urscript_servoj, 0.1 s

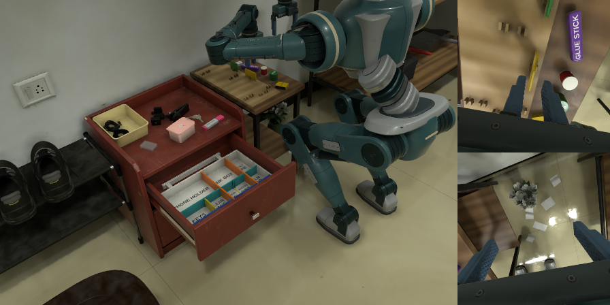R joints 91 16 -98 53 -84 85 -143, 604 -130 598, -1 0 -100, -1 -100 0, 110. L joints 78 40 -81 100 82 -93 64, 467 168 585, 0 0 -100, 9 -100 0, 24. Torso joints 53. Base. Camera -805 1071 1386, 66 -40 -64, -56 -83 -7
servoj([1.5930, 0.2706, -1.7105, 0.9204, -1.4725, 1.4846, -2.4925]) # right
rq_move(0) # right
servoj([1.3653, 0.7041, -1.4109, 1.7451, 1.4250, -1.6209, 1.1107]) # left
rq_move(199) # left
set_torso([0.053])
set_base([0.000, 0.000, 0.0000])

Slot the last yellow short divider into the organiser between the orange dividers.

servoj([1.3527, 0.7043, -1.4157, 1.7403, 1.4124, -1.6071, 1.1050]) # left
set_base([0.000, 0.000, -0.0005])
